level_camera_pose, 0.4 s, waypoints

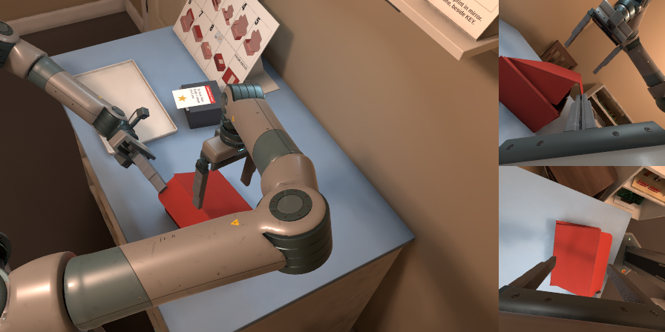R 19 938 679, -11 99 -9, -78 -14 -61, 126. L -124 1008 729, 61 0 -79, -40 -86 -31, 2. Base. Camera 1900, 7 78 62, 100 -8 0
R505735420489599491422486439126 L469752432561500421460414469002 B500500500

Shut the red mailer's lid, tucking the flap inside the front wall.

R501746420488599491422485439126 L472754435562499421435444449000
